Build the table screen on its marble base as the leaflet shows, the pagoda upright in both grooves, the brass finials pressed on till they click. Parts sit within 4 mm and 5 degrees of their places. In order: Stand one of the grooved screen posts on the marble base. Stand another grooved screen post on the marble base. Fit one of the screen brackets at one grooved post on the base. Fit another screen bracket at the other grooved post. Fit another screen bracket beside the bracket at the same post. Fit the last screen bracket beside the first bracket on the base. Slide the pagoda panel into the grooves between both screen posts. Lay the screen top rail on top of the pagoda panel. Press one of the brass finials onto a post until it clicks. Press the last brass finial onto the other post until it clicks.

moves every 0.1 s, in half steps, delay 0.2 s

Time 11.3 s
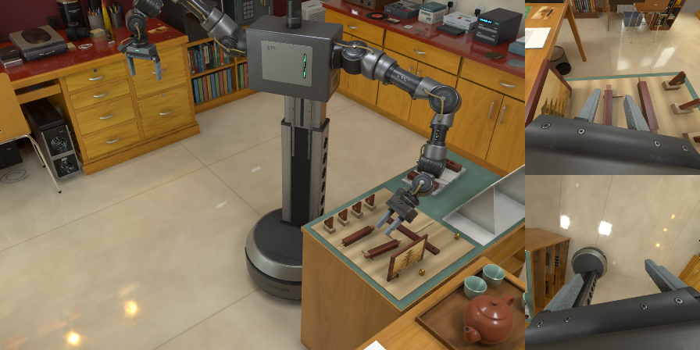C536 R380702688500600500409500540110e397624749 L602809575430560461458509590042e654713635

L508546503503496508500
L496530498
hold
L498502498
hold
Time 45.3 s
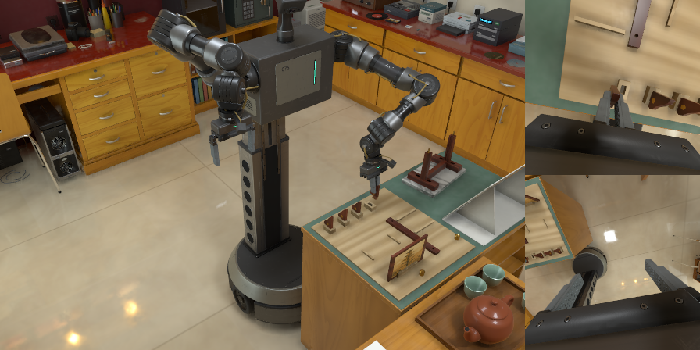C536 R472702545500600500418500443110e429623591 L610814645513598483419500441009e652715677

L609486592500494500500
L607486590500494500500e546464662
L607486590500494500500e529462662
L605486588500494500500e513466655
L598490579500494500500e503468632
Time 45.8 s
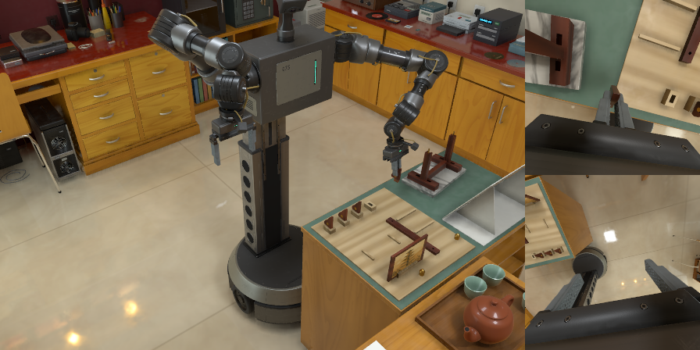C536 R472702545500600500418500443110e429623591 L637810669513598484423500437009e665707717

L588494562500494500500
L567504532
L547512506500498500500
L525514490
L513510489
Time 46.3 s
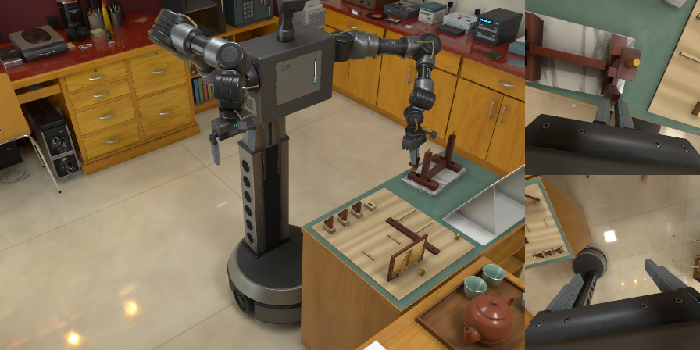C536 R472702546500600500418500443110e429623591 L657810681513598484425500434009e665702738

L505506493
L502502498
hold
hold
hold
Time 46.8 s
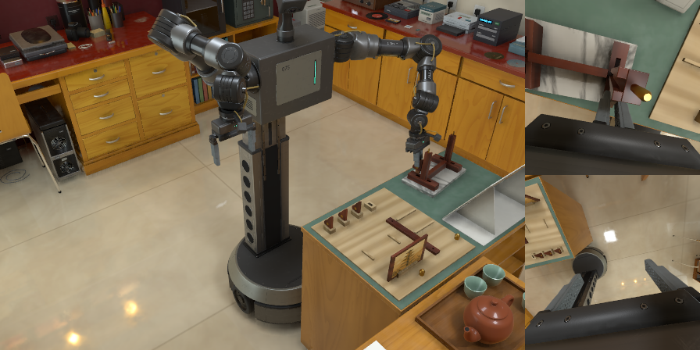C536 R472702545500600500418500443110e429623591 L659811680514598484425500434009e665703736

hold
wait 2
L500502500
L502506498
L504508496500498500500
L505510493
